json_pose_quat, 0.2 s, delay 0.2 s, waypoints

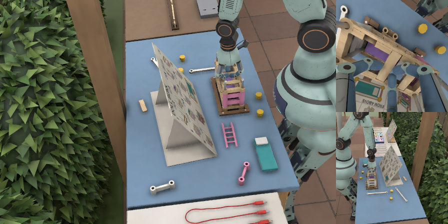R 250 -144 116, -4 -3 -100, -1 100 -3, 17, tips 0 -29 136, 8 5 134, -9 5 130. Base. Camera 497 1050 1164, 1 -70 -71, -99 8 -10
{"arm": {"position": [0.250, -0.144, 0.116], "rotation": [0.021, 0.003, -1.000, 0.013], "gripper": 0.017, "thumb": [0.000, -0.029, 0.136], "index": [0.008, 0.005, 0.134], "middle": [-0.009, 0.005, 0.130]}, "base": [0.000, 0.000, 0.000]}

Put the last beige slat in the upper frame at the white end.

{"arm": {"position": [0.253, -0.144, 0.155], "rotation": [0.023, 0.003, -1.000, 0.022], "gripper": 0.046, "thumb": [0.000, -0.034, 0.137], "index": [0.026, 0.015, 0.133], "middle": [-0.025, 0.014, 0.132]}}
